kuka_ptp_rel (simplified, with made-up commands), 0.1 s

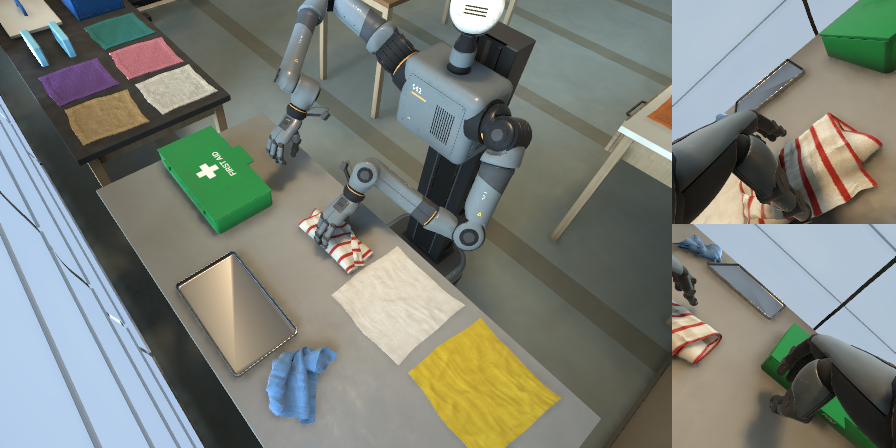R joints 133 100 -144 125 -107 38 -131, 480 -254 146, 1 1 -100, 100 8 1, 30, tips 16 24 123, 26 70 124, 6 70 125, -15 70 121. L joints 26 21 -51 117 2 -97 63, 504 11 61, 0 -1 -100, -100 -4 0, 96, tips 17 13 122, 29 -102 125, 6 -107 124, -18 -107 121. Torso joints 631. Base. Camera 1004 603 1106, -40 -46 -80, -78 63 3

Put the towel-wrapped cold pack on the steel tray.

R: GRIP(29.7)
L: PTP_REL {A1 -0.22, A2 -0.07, A3 -0.19, A4 -0.30, A5 -0.39, A6 0.13, A7 0.44}
